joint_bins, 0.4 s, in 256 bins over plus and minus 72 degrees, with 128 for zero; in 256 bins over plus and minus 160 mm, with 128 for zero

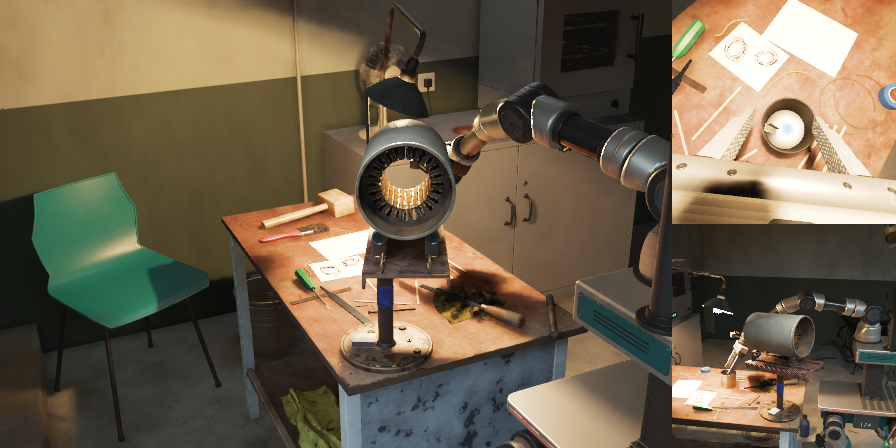R joints -15 73 -20 56 -124 -32 -56, 794 129 106, 46 23 -86, 45 -89 0, 88. Torso joints 274. Camera -844 960 868, 87 -33 -37, -37 -93 -4

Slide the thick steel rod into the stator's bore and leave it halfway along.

124 115 125 150 131 135 131 157 128
